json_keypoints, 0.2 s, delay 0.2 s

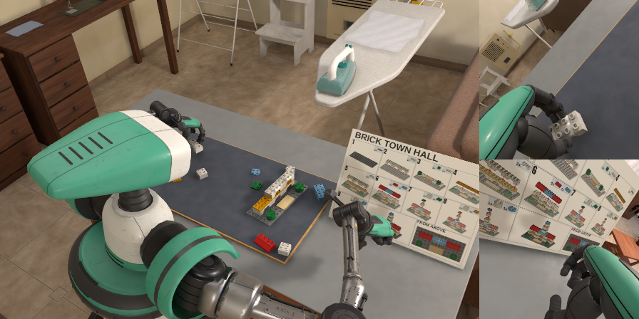R 558 -290 102, 0 0 -100, 98 -22 0, 19, tips 17 23 106, 17 70 108, 6 43 74, -10 40 66, -21 39 60. L 511 488 68, 0 1 -100, -100 3 0, 26, tips 15 -25 124, 24 -66 125, 7 -67 125, -9 -40 58, -21 -40 53. Base. Camera -217 -744 1148, 46 61 -64, 75 -65 -8
{"right": {"points": [557.3, -289.8, 221.8, 539.0, -285.4, 101.7, 576.7, -293.7, 101.9], "thumb": [17.1, 23.3, 106.3], "index": [16.8, 70.2, 108.1], "middle": [6.3, 43.5, 74.1], "ring": [-9.5, 40.4, 66.5], "little": [-21.4, 39.2, 60.0]}, "left": {"points": [511.0, 486.8, 187.9, 487.9, 488.6, 67.9, 534.2, 487.4, 67.9], "thumb": [14.9, -25.3, 124.1], "index": [24.0, -66.2, 125.3], "middle": [6.6, -67.1, 125.1], "ring": [-9.5, -40.1, 58.4], "little": [-21.1, -39.8, 52.8]}, "base": [0.0, 0.0, 0.000]}

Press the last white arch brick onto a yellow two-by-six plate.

{"right": {"points": [557.5, -289.7, 221.7, 539.1, -285.3, 101.7, 577.0, -293.7, 101.8], "thumb": [17.6, 22.8, 106.7], "index": [16.9, 70.9, 108.1], "middle": [6.2, 43.4, 74.8], "ring": [-9.5, 40.4, 66.6], "little": [-21.3, 39.2, 60.0]}, "left": {"points": [503.8, 388.4, 207.2, 488.9, 394.6, 87.3, 518.3, 382.9, 87.2], "thumb": [16.5, -44.8, 118.9], "index": [22.3, -56.6, 123.1], "middle": [6.1, -57.7, 121.9], "ring": [-10.0, -41.4, 56.4], "little": [-21.0, -40.7, 51.2]}}
